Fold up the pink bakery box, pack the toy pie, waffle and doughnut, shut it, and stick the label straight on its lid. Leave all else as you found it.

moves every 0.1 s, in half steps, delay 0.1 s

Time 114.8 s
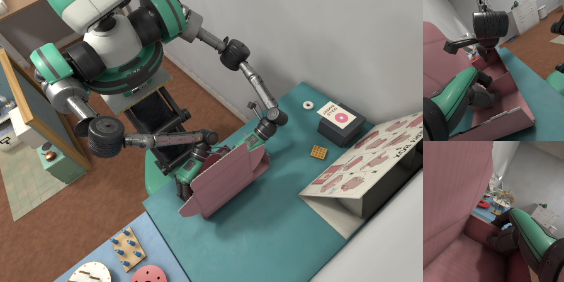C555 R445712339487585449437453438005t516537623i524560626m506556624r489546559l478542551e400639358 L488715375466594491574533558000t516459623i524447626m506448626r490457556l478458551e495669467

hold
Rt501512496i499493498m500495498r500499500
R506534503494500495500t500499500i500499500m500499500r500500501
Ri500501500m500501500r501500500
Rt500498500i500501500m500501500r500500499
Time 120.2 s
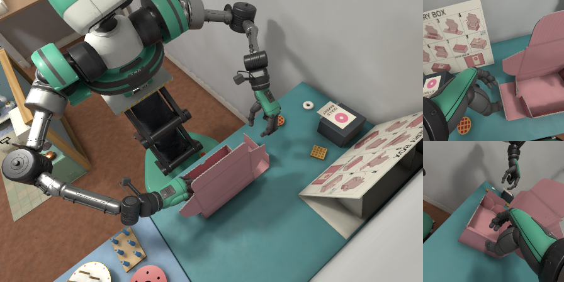C555 R444704341520595523577470556032t515523624i523570625m506570626r490540566l479539560e342642341 L509685387459589478426481564040t515480624i524426625m506426625r490459566l479461560e505650498

R498502500 L511524511516428543500
L511526511516428543500
L511526511518428543500
L511526511517428541500
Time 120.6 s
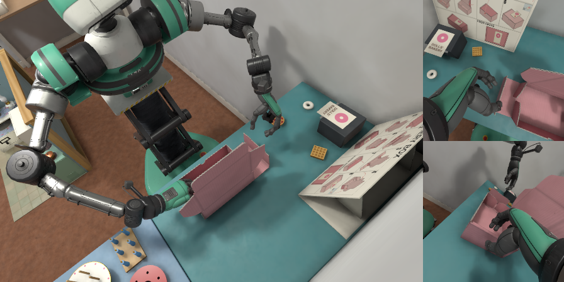C555 R444707341520595522577471557032t515523624i523570625m506570626r490540566l479539560e343643341 L511690388448577462415450515040t515480624i524426625m506426625r490459566l479461560e504654495

L509526513517428541500e497512486
L507524511517430541500e497510486
L507516507512452529500
L502506504505480512500
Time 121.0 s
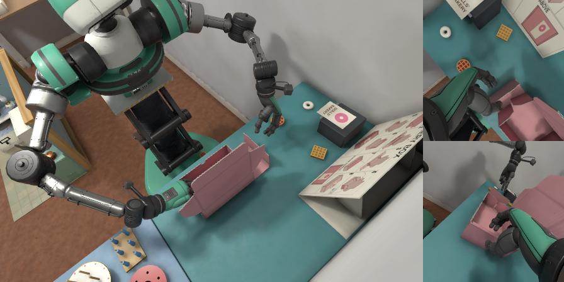C555 R444707341520595522577471557032t515523624i523570625m506570626r490540566l479539560e343643341 L513695390451567444439428466040t515480624i524426625m506426625r490459566l479461560e503657492

hold
L500498500
hold
hold
hold
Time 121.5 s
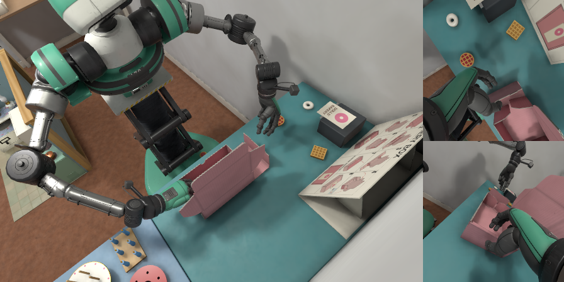C555 R444707341520595522577471557032t515523624i523570625m506570626r490540566l479539560e343643341 L514696391453566441446426460040t515480624i524426625m506426625r490459566l479461560e503657491

R498496502
hold
hold
hold
R504520502 L474486478510496481500
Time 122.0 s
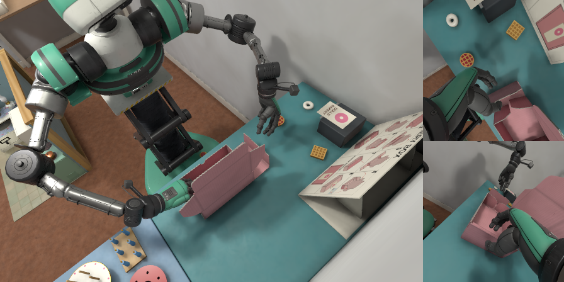C555 R443707341520595522577471557032t515523624i523570625m506570626r490540566l479539560e343643341 L514696391453566441446426460040t515480624i524426625m506426625r490459566l479461560e503657491

R506538503500498500500 L450474454521494462500
R506540503 L437478441526494454500
R504532502 L435492441526494452500
R502524500 L437506443526496452500
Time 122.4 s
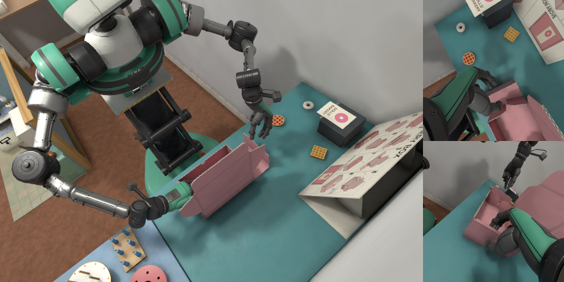C555 R445712342520595522576470557032t515523624i523570625m506570626r490540565l479539560e346646342 L506693383471581449434445450040t515480624i524426625m506426625r490459566l479461560e503659477

R498528500r499500502 L441520447524496456500
R498528500 L454536456519498464500e471502416
Rt499501501r499499505 L469548468514498477500e479500446
R496524498r500498507 L484554481509500487500
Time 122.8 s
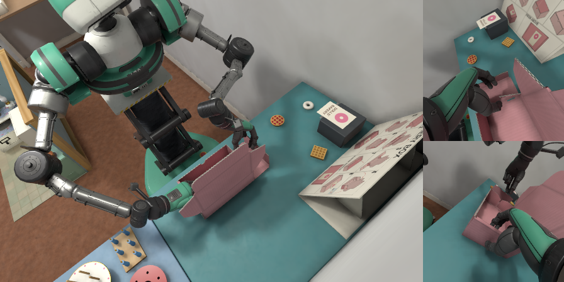C555 R445713342521595521576470558033t515522624i523570625m506570626r490542561l479539560e346647342 L495697373500593464422478441040t515480624i524426625m506426625r490459566l479461560e498660455

L489552489505500492500
Rt500502500r500498508 L487536489
Rr500498508 L485518485
Rt500503499r500498509 L483508483
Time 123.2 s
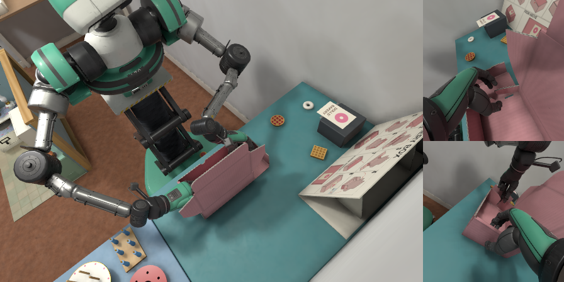C555 R445713342522596520576471558033t515522625i523570625m506570626r490541561l479539560e346647342 L492707371508595469421486440040t515480624i524426625m506426625r490459566l479461560e494663450

L487504485
Rr500499510 L489502487
L493502489
L497502492
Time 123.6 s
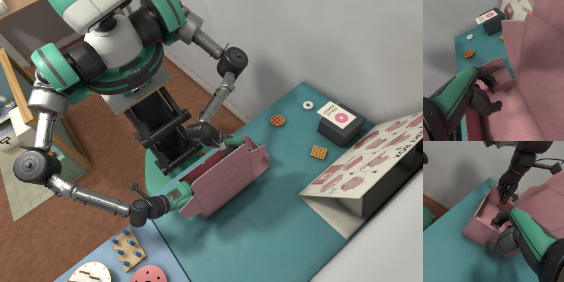C555 R445713342522596520576471558032t515523624i523570625m506570626r490540563l479539560e346647342 L489708368507595468421486440040t515480624i524426625m506426625r490459566l479461560e492663447

Rt499503500r500500510 L502496496500500502500
Rr500500510 L517474509498500504500
Rr500500510 L532452521495500508500e535478533
Rr500500510 L539440529491502517500
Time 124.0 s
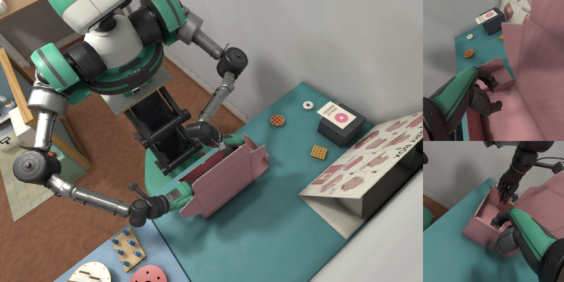C555 R445713342522596520576471558031t515523625i523570625m506570626r490540564l479539560e345647342 L489705369506594468421485440040t515480624i524426625m506426625r490459566l479461560e492663448

Rt500502499 L539442533488502525500
L547462540483502534500
L560480545479502540500
L566494551476504544500
